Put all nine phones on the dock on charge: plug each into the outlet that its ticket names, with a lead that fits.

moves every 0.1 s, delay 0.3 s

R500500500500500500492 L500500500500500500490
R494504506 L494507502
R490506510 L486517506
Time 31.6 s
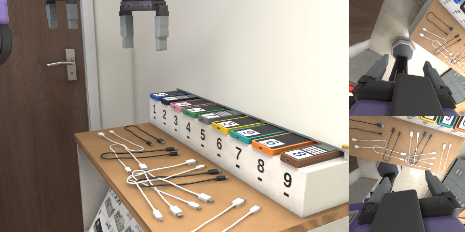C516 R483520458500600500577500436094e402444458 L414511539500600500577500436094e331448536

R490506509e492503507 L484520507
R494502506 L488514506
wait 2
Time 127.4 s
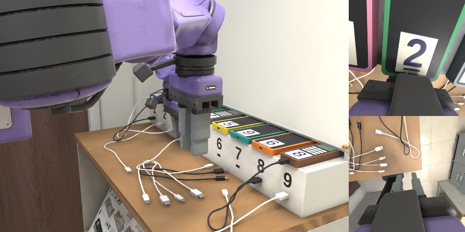C516 R508558394500600500546500411027e476505317 L508590500515598508546500411027e433494527

L486476489500508500500
L479480480500518502500
L476489473501527503500e492494507
L475497470501532504500e495500506
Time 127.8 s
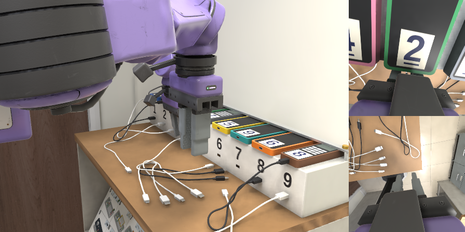C516 R508558394500600500546500411027e476505317 L505586499516598508543500410027e431490528

L475501469501534505497e498504505
L474502469501535505500e499504503
L474501469501535504500e500504502
L474501469502535504500e502505500
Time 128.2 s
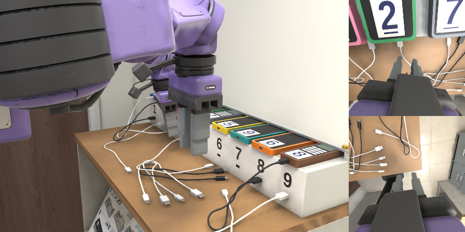C516 R508558394500600500546500411027e476505317 L497583489514599504511502401027e429489530

L474501469502535504500
L474502469501534504500
L474502470501534505500
L474502470501534505500e506507496
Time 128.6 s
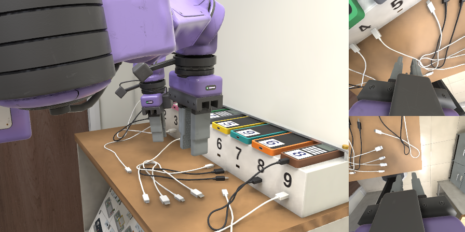C516 R508557394500600500546500411027e476505317 L489583479510600501469504405024e430490530

L474502470501535504500e507508495
L474502470501535504500e508508493
L476502472501532504500e509506491
L479501476501527504500e508506492
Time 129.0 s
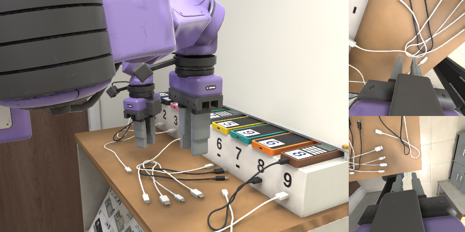C516 R508558394500600500546500411027e476505317 L479584467504600499430502429024e432492529

L485501482501520503500
hold
L496500496500505500500
hold
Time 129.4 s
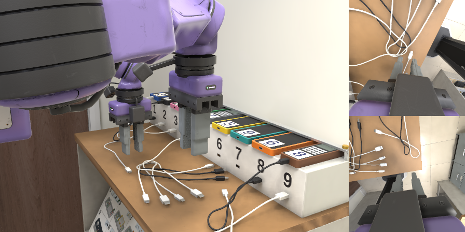C516 R508558394500600500546500411027e476505317 L472585459500600500412500453024e434494526

hold
hold
L498510504500501500500
L497520508
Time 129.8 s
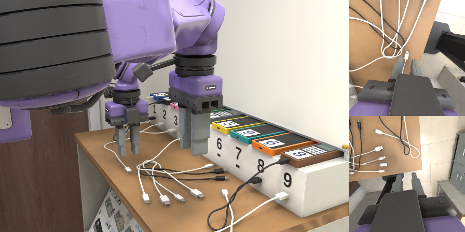C516 R508558394500600500546500411027e476505317 L472585459500600500411500455024e435494525

L495527510500502500500
L496527509
L497524506500501500500e502517503
L498519503
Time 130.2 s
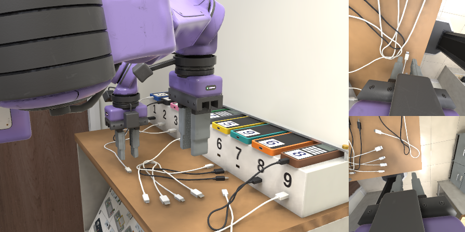C516 R508558394500600500546500411027e476505317 L471590461500600500410500456024e435497526

R500500500 L499512501
hold
hold
L500501500500500500476
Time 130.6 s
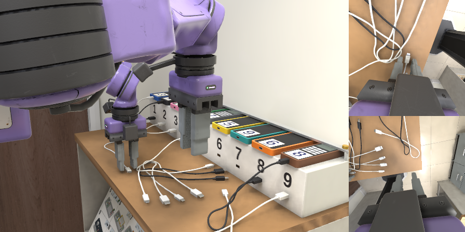C516 R508558394500600500546500411027e476505317 L470597462500600500410500457024e435501527

hold
hold
hold
hold
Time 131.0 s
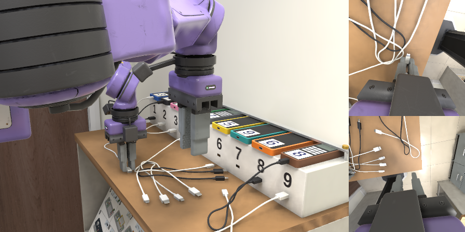C516 R508558394500600500546500411027e476505317 L470597462501600500410500457011e435501527

hold
L499487499
L500472500500499501500
L505459505500493500500e489475506
L509456511500486500500e486474508
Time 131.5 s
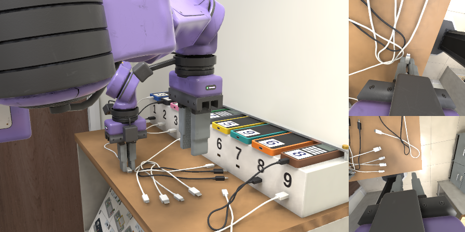C516 R508558394500600500546500411027e476505317 L470596462500600500410500457011e435501527

L515465518500476500500e487478507
L520476523500469500500e489482505
L523486526500465500500e492487503
L525490528500463500500e493488502
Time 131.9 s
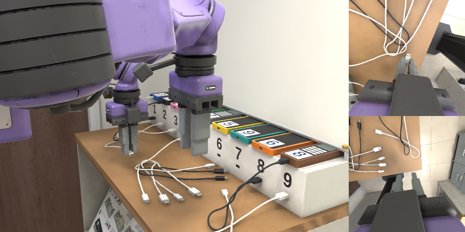C516 R508557394500600500546500411027e476505317 L473583465501600500417500445011e431492529

L525490528500463500500e494490502
L525491528500463500500e495491501
L524491528500463499500e496492500
L524491528500463499500e497491498
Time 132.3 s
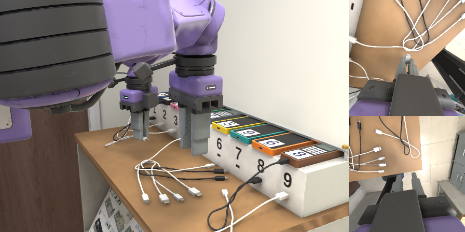C516 R508557394500600500546500411027e476505317 L481578474500600500447500415011e429488530

L524491528500463499500e498492497
L525490528500463499500e500493496
L525491528500463499500e501494495
L525491528500463499500e502494494
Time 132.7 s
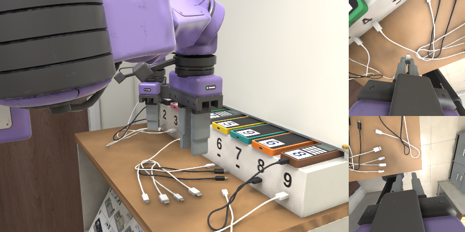C516 R508558394500600500546500411027e476505317 L489575484501600500488500401011e427485530

L524492527500466500500e504497493
L524493525500472500500e506500493
L522495519500482500500e507504494
L519498514
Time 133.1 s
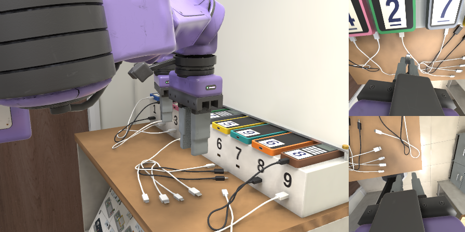C516 R508557394500600500546500411027e476505317 L497572493501600500531500405011e428484528

L512500507
L506500503
hold
hold
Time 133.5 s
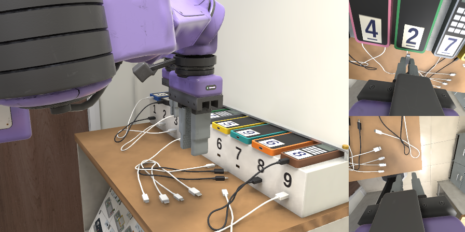C516 R508558394500600500546500411027e476505317 L504571499501600500546500411011e430485526

L500499500500499500500
hold
hold
hold
L501500501
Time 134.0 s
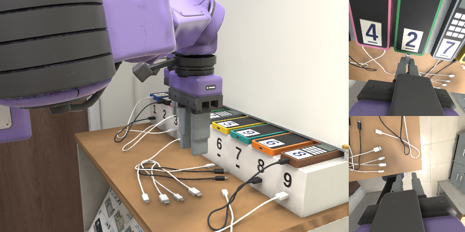C516 R508557394500600500546500411027e476505317 L504571499501600501546500411011e431485526

L503500502
L505500503
L507500504
L508500504500500499500
L510500505
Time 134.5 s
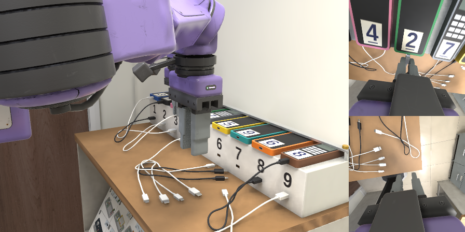C516 R508557394500600500546500411027e476505317 L505571499501600501546500411011e431486526

L511500506
L511500506
hold
hold
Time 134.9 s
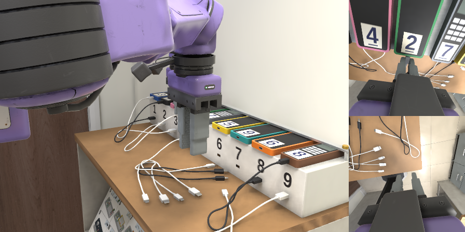C516 R508557394500600500546500411027e476505317 L506571500500600500546500411011e432487525

L504500503
L500500501
L499500500501500498500
hold
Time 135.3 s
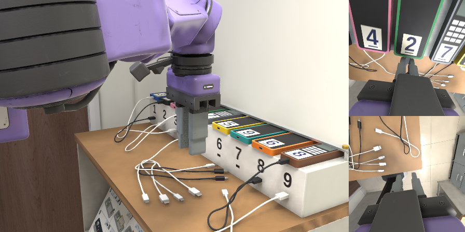C516 R507557394501600500546500411027e476505317 L506571500500600500546500411011e432487525

hold
hold
L500500500500500500514
L500500500500500500512
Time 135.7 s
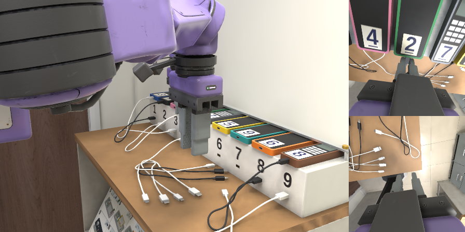C516 R508558394500600500546500411027e476505317 L506571500502600501546500411011e432486525

hold
L499500500
R500501501500501500500 L498498500
R501505507500509499500 L493489501e492494506
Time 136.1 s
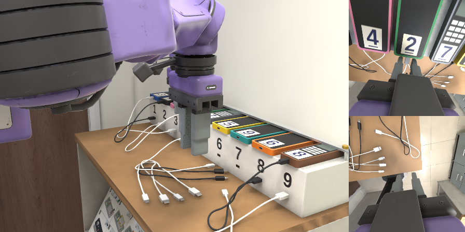C516 R508558394500600500546500411027e476505317 L507571500502600501546500411023e432486525

R502511514499517498500e511484511 L484479504e484486511
R503516521499525497500e516475518 L467478512e470480521
R503519526499530496500e520470524 L450483520e457478529
R503520528500533496500 L437488526e447480535
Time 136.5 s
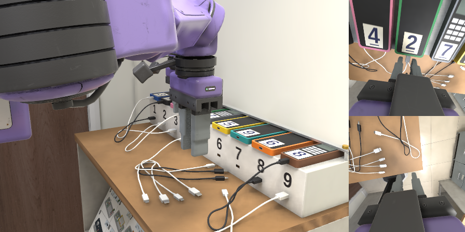C516 R509559396501600500538499408027e477502318 L504568500502600501546500411023e429484527

R503520529500534496500 L432490528500500501503e441484535
R503521528500535496500 L430491528e437489533
R504521528500535496500 L431492527500500502500e434495530
R504521528500535496500 L431492527e430501527
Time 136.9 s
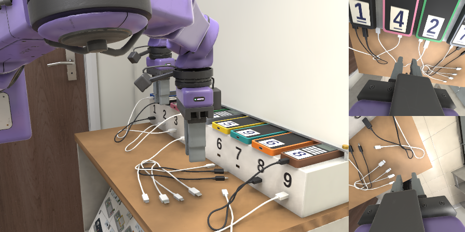C516 R510566405504600497503497400027e484492328 L486563508502600501546500411026e413477537

R504521528499534496500 L431492528e426509525
R503521528499534496500 L432492527499500502500
R503521528499534495500e516489548 L436493526
R503521527500534495500 L446495520
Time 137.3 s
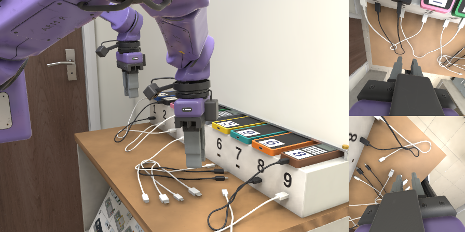C516 R511573414507600493463496407027e491483343 L463560517502600501546500411026e389476547

R503520526500533496500 L459496515e452533508
R503518523500530496500 L476498508e472524505
R503515520500525497500e505495538 L489499504e488513503
R502510513500516498500e502496526
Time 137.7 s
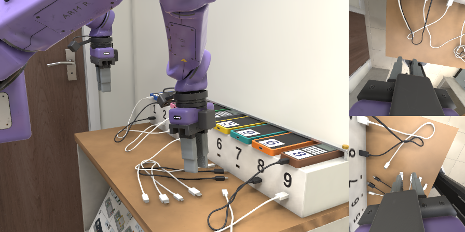C516 R512580423508599489430498429027e496480360 L444558524502600500546499411026e365486552

Re500496513
hold
hold
hold
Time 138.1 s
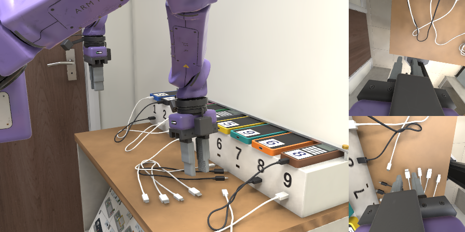C516 R513584429508599486415499447027e497479370 L441558525500600500546500411026e362490553

hold
R498510503500499500500e500499510
R495520506500498500500e501499521
R494527507e501500529
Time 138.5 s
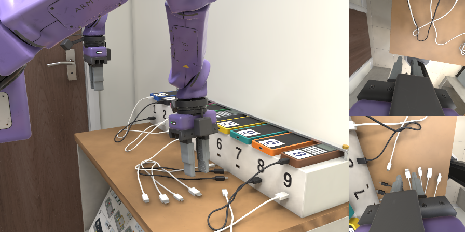C516 R513584428508599487415500447027e497479370 L441557525500600500546500411026e362490553

R495527507e500500530
R496523505501499500500e499501525
R498518502e499501519
R499511500
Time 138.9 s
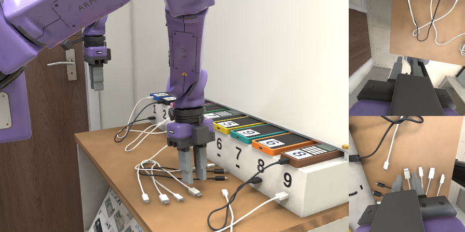C516 R511593431508599486416499445027e498479379 L441558525500600500546500411026e362490553

hold
hold
R500500500500500500474
R500500500
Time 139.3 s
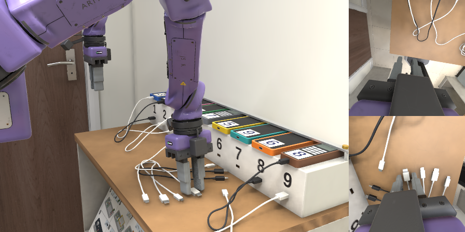C516 R510597431508599487416500445027e497479384 L441557525500600500546500411026e362490553

hold
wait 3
R500485502500498500500e492486502
R500471506500495500500e484474505
R500467516500486499500e482474510
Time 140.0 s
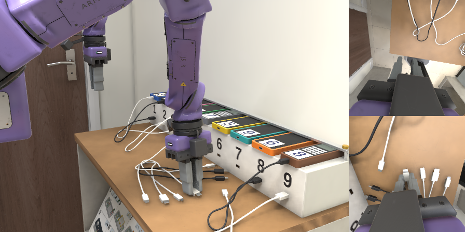C516 R511597431508599487416500445015e497479384 L441557525500600500546500411026e362490553

R500474527499476499500
R500485536499468500500
R501493541500464500500
R500498543500463500500e507515513
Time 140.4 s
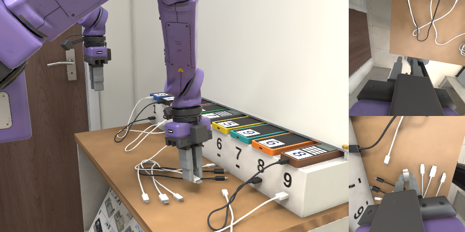C516 R510588435511599489425501434015e493472386 L441557525500600500546500411026e362490553

R500499543501462500500e508517513
R499498543501462499500e508518513
R499498544501462499500e507519514 L499500500
R499499544500462499500e506520514
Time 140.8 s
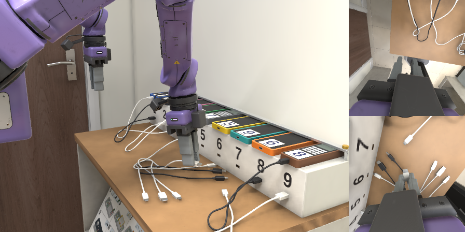C516 R511586450514599493459500409015e494476391 L441557525500600500546500411026e362490553

R499499544500462500500e506521515
R499499543500463500500e505521515
R499500542501464500500e505522515
R502506537501469500500e504524515
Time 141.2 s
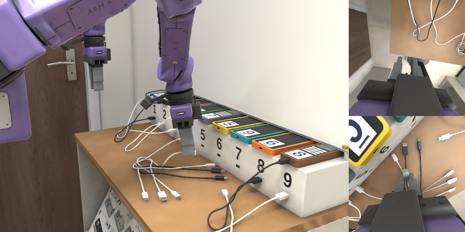C516 R510585464516599500503500400015e496482396 L441558525500600500546500411026e362490553

R505512531501475499500e504526514
R510513522501485499500
R513510515
R511505508
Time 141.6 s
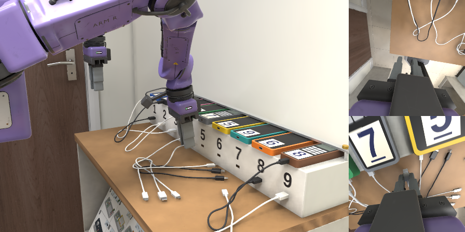C516 R510587478515599506540500408015e498490402 L441558525500600500546500411026e362490553

R506502503
R502501500500500500500
hold
hold
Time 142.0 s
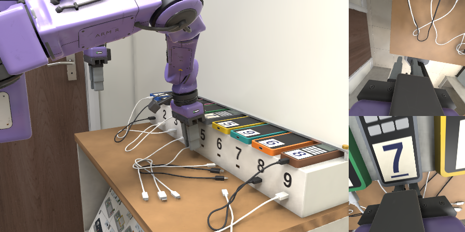C516 R514590482515599508546500411015e498495404 L441558525500600500546500411026e362490553

hold
R501500500
R503500501
R505500503
R507500504
R509500505
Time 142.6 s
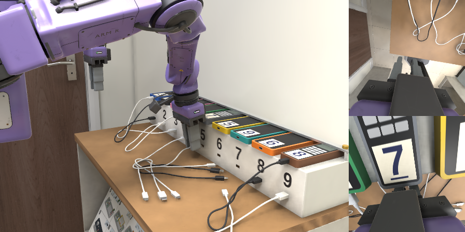C516 R514590482515599508546500411015e498495404 L441558525500600500546500411026e362490553

R510499505
R511499505
R512499505
R510499505
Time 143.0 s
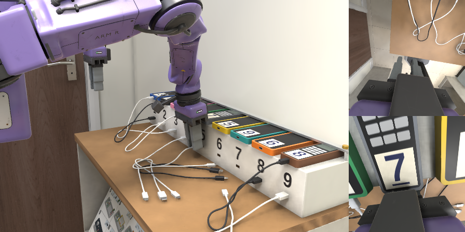C516 R516590482514599507546500411015e498497405 L441557525500600500546500411026e362490553

R508499503
R503500501
R499500499
R498500498
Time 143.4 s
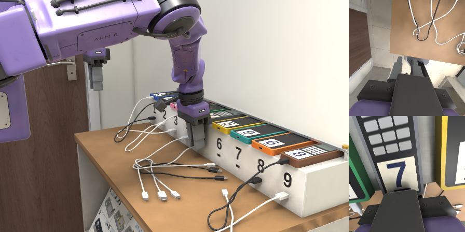C516 R517590483513599507546500411015e498498406 L440557525500600500546500411026e362490553

hold
hold
hold
R499499499500500500500
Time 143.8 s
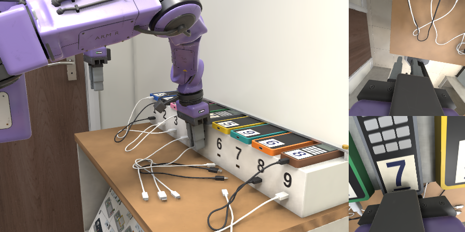C516 R517590483515599508546500411015e498496405 L441558526500600500546500411026e362490553

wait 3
R499499499500500500514
R499499499500500500512
hold
hold
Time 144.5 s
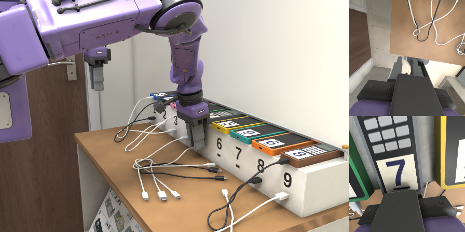C516 R517590483515598508546500411015e498496405 L441558526500600500546500411026e362490553

L501500499
R496489496499500501500 L511502493501501499500
R491476489 L525505483501502497500
R490469471499500501500 L542509471502504495500
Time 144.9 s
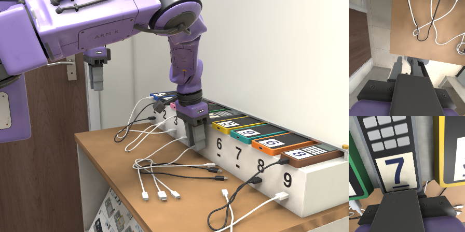C516 R517590483515598508546500411027e498496405 L441557525500600500546500411026e362490553

R493471449499500502500e505470452 L555511460503506493500e568469487
R496475433498500503500e506474437 L563513453503507492500e577475482
R498478425498500504500e504479429 L567514450503507491500e578483477
R497480423498500504500e499483426 L568514449502507490500e576490472
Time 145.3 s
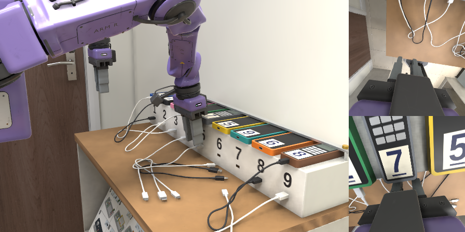C516 R514582477515599507546500411027e498487397 L450560520503600502543500410026e377480550

R497481422498500504500e493487425 L567514450502508490500e572496468
R496481423498501504500e488492424 L562511453502507490500e563501467
R496481422497500505500e482499423 L557508457502506491500e553505468
R497481422497500505500e477506422 L551507461502506492500e544507470
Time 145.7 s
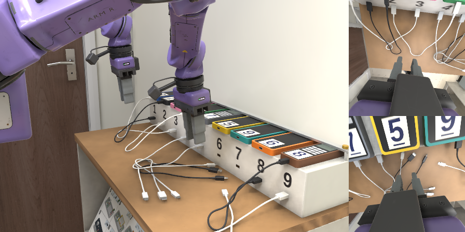C516 R514575453511599506546500411027e499481372 L472564504512599506536501407026e404475541

R497480422497500504500e471514422 L547507465501505492500e538509472
R497480423497500504500e465523423 L549512464501505492500e540514469
R496481423497500504500e461536426 L555518460501506491497e543521464
R496482426497500504500e460553432 L560524456502507491500e545528458
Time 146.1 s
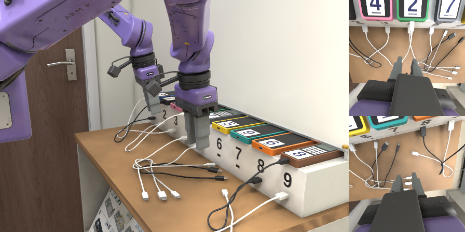C516 R513568426507600504546501411027e492482345 L491568490521597507529501404026e421477531

R497484431497500504500e461573443 L561527455502507490500e543533456
R497487441497500504500 L554524461501506491500
R498489450 L542519469501505492500
R498493466e481541487 L527511482
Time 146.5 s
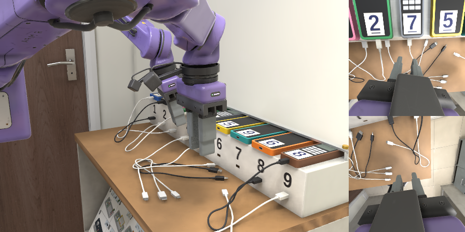C516 R513561401503600503546501411027e478499320 L510574477530595508523501403026e436485517

R499496482498500501500e490518495 L513506492
R499499493
L501500500
hold
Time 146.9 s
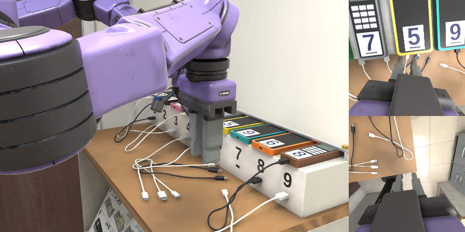C516 R513558385501600502546501411027e470517313 L523580467537593507518500402023e443492509

hold
hold
hold
L500500501
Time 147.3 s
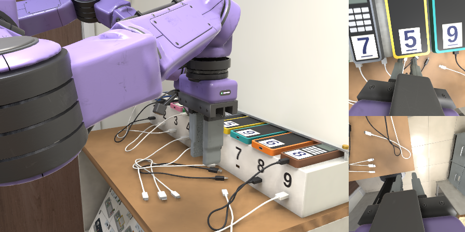C516 R512557384500600500546500411027e470517313 L524580467538592507517500402023e443492508

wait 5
R499499501
L500500501
hold
hold
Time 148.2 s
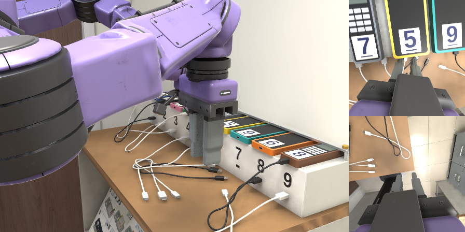C516 R512557384500600500546500411027e470517313 L524580467538592507517500402023e443492509

hold
L499512500500501500495
L498525500500503500492e503514501
L498535500500504500500e504521502
L498536500
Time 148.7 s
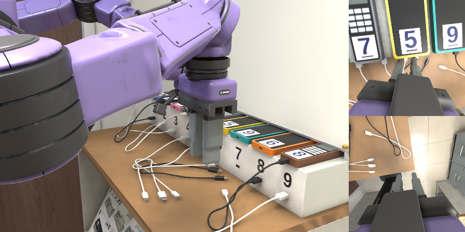C516 R512557384500600500546500411027e470517313 L524581467538592507517500402023e443493509

L499531500500502500500
L499524500
L499514500
hold
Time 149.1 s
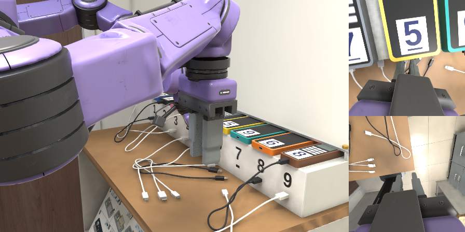C516 R512557385500600500546500411027e470517313 L523591467538592506514500401015e445500508

hold
hold
L500500500500500500485
hold
